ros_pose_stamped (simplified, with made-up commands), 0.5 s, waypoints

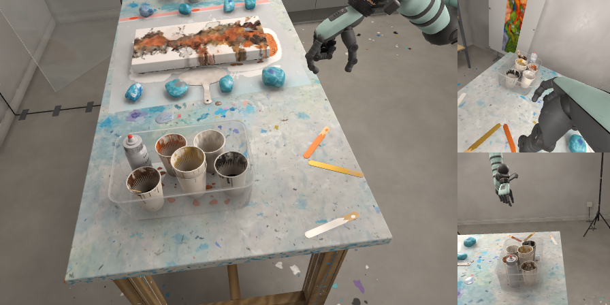R 492 170 1141, -2 21 -98, 99 -11 -4, 43, tips 15 5 123, 24 82 117, 5 44 74, -11 40 66, -27 37 59. Base. Camera 778 833 1637, -3 -66 -75, -99 11 -6
pose: {position: {x: 0.4916, y: 0.1698, z: 1.1415}, orientation: {x: -0.742, y: -0.661, z: -0.065, w: 0.086}}
gripper: {position: 0.0427}
thumb: {thumb_x: 0.0153, thumb_y: 0.0050, thumb_z: 0.1226}
index: {index_x: 0.0239, index_y: 0.0818, index_z: 0.1171}
middle: {middle_x: 0.0050, middle_y: 0.0436, middle_z: 0.0742}
ring: {ring_x: -0.0113, ring_y: 0.0397, ring_z: 0.0664}
little: {little_x: -0.0270, little_y: 0.0373, little_z: 0.0595}
base: {forward: 0.0000, left: 0.0000, turn_left: 0.000}

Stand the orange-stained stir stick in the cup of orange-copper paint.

pose: {position: {x: 0.4786, y: 0.1381, z: 1.0538}, orientation: {x: -0.792, y: -0.577, z: -0.134, w: 0.148}}
gripper: {position: 0.0160}
thumb: {thumb_x: 0.0154, thumb_y: 0.0260, thumb_z: 0.1083}
index: {index_x: 0.0225, index_y: 0.0669, index_z: 0.1096}
middle: {middle_x: 0.0050, middle_y: 0.0433, middle_z: 0.0749}
ring: {ring_x: -0.0112, ring_y: 0.0397, ring_z: 0.0663}
little: {little_x: -0.0266, little_y: 0.0373, little_z: 0.0600}
